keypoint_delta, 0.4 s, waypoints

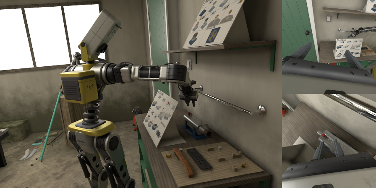R 308 359 1170, 29 80 52, 85 4 -52, 29. L -322 33 1514, 95 30 1, -4 14 -99, 110. Base. Camera 552, -2 21 98, 100 9 0

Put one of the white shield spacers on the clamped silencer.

R502513350472516480474520484 L500500500 B500500500
